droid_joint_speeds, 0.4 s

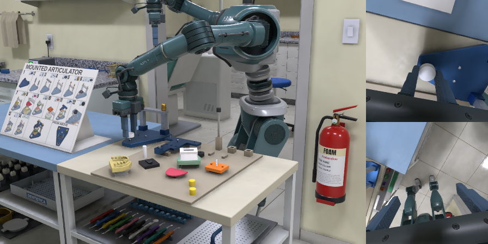R joints 117 37 -92 106 -65 98 -109, 398 -124 1191, 0 0 -100, 0 -100 0, 110. L joints 94 47 -118 87 95 -65 -1, 503 287 910, 0 0 -100, -64 -77 0, 31. Torso joints 460. Base. Camera 416 1707 1332, -7 -96 -26, -100 8 -2

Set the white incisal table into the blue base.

[0.00, 0.00, 0.00, 0.00, 0.00, 0.00, 0.00, 0.00, -0.05, -0.01, 0.00, -0.04, 0.00, 0.02, -0.02, 1.00, 0.000, 0.000, 0.000, 0.000]
